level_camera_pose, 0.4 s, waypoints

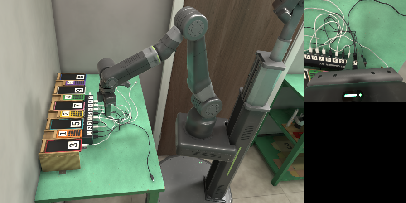R -124 756 881, 0 100 0, 40 0 -91, 10. Camera 895, 7 61 79, 99 -11 0
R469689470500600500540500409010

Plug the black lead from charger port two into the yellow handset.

R454693475500600500517500401000
